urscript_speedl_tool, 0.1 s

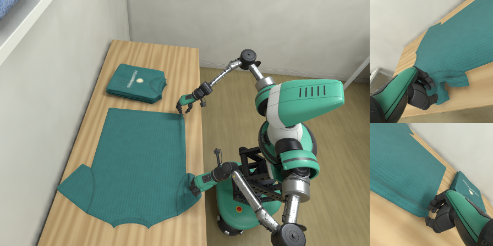R 114 1081 931, 0 100 0, -100 0 -1, 17, tips 15 32 124, 21 64 125, 4 64 125, -12 65 121, -27 67 109. L 183 1066 442, -2 100 0, 97 2 25, 18, tips 15 -31 124, 21 -64 125, 4 -64 126, -13 -65 122, -27 -67 110. Base. Camera 1134, 9 79 61, 99 -11 0

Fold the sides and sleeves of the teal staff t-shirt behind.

speedl(in_tool([-0.002, 0.005, 0.006, -0.04, 0.01, -0.07]), a=5) # right
rq_move(203) # right
set_thumb([0.000, 0.000, 0.000]) # right
set_index([0.000, 0.000, 0.000]) # right
set_middle([0.000, 0.000, 0.000]) # right
set_ring([0.000, 0.000, 0.000]) # right
set_little([0.000, 0.000, 0.000]) # right
speedl(in_tool([0.007, 0.009, 0.016, 0.03, -0.03, -0.50]), a=5) # left
rq_move(203) # left
set_thumb([0.000, 0.000, 0.000]) # left
set_index([0.000, 0.000, 0.000]) # left
set_middle([0.000, 0.000, 0.000]) # left
set_ring([0.000, 0.000, 0.000]) # left
set_little([0.000, 0.000, 0.000]) # left
set_base([0.000, 0.000, 0.00])
